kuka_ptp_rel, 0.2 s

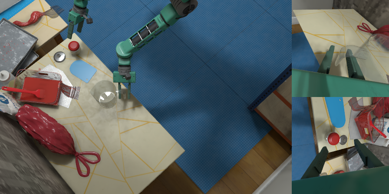R joints 1 -43 15 104 13 -48 98, 348 -239 150, 58 0 -82, 81 5 58, 80. L joints -30 12 -19 68 91 61 91, 490 164 86, 74 45 -50, 53 -85 3, 34. Torso joints 161. Base. Camera 859 553 1779, -25 -17 -95, -54 84 -1

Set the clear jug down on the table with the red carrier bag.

R: PTP_REL {A1 -0.01, A2 -0.13, A3 -0.03, A4 0.08, A5 -0.02, A6 0.06, A7 -0.01}
L: PTP_REL {A1 -2.47, A2 -3.20, A3 0.51, A4 4.69, A5 1.09, A6 3.24, A7 -2.57}
